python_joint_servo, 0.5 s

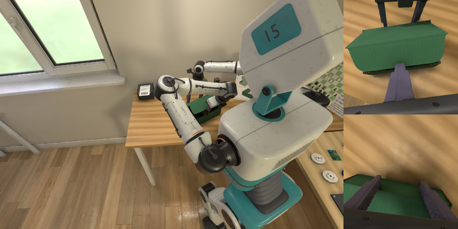R joints 87 7 -95 52 97 -78 42, 588 -30 812, 0 14 -99, 3 -99 -14, 90. L joints 111 5 -104 116 75 -82 115, 412 -24 900, 50 2 -87, 3 -100 0, 0. Torso joints 289. Base. Camera -160 433 1648, 63 -24 -74, -45 -89 -9
right.servo_j([1.526, 0.129, -1.658, 0.902, 1.695, -1.369, 0.729])
right.gripper.move(0.090)
left.servo_j([1.932, 0.095, -1.817, 2.027, 1.317, -1.425, 2.000])
left.gripper.move(0.000)
torso.move(0.289)
base.move(0.000, 0.000, 0.000)

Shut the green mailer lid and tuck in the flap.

right.servo_j([1.524, 0.126, -1.659, 0.900, 1.699, -1.375, 0.722])
left.servo_j([1.925, 0.113, -1.800, 1.991, 1.362, -1.418, 1.938])
